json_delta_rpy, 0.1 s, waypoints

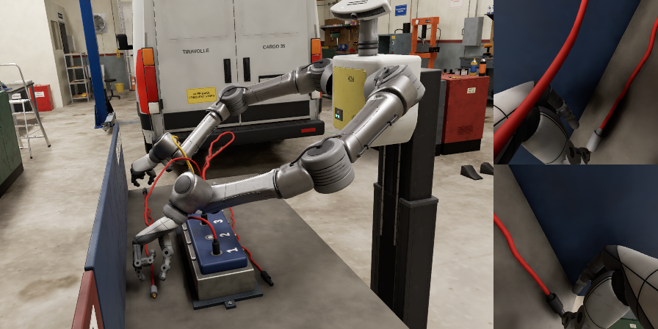R 821 -422 50, -1 -57 -82, 100 -1 0, 18, tips 15 27 134, 16 74 136, 6 47 80, -11 43 71. L 824 311 52, 10 39 -92, -97 25 0, 19, tips 15 -26 135, 16 -75 135, 6 -47 80, -11 -43 71. Base. Camera 809 1255 604, -24 -93 -29, -96 26 -5

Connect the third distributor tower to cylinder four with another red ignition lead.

{"right": {"position": {"x": 0.5, "y": 0.8, "z": -15.0}, "rotation": {"roll": 0.0, "pitch": -0.1, "yaw": 0.1}, "thumb": {"thumb_x": -0.2, "thumb_y": -0.1, "thumb_z": 0.0}, "index": {"index_x": -0.3, "index_y": 0.4, "index_z": 0.0}, "middle": {"middle_x": -0.1, "middle_y": -0.1, "middle_z": 0.0}, "ring": {"ring_x": 0.5, "ring_y": 0.0, "ring_z": 0.1}}, "left": {"position": {"x": 1.7, "y": 0.0, "z": -15.4}, "rotation": {"roll": 0.0, "pitch": -0.2, "yaw": -0.1}, "grip": 0.17, "thumb": {"thumb_x": -0.5, "thumb_y": 0.1, "thumb_z": 0.0}, "index": {"index_x": -0.2, "index_y": 0.3, "index_z": -0.1}, "middle": {"middle_x": -0.2, "middle_y": -0.2, "middle_z": 0.1}, "ring": {"ring_x": 0.0, "ring_y": 0.1, "ring_z": -0.6}}, "base": {"forward": 0.0, "left": -0.1, "turn_left": 0.0}}
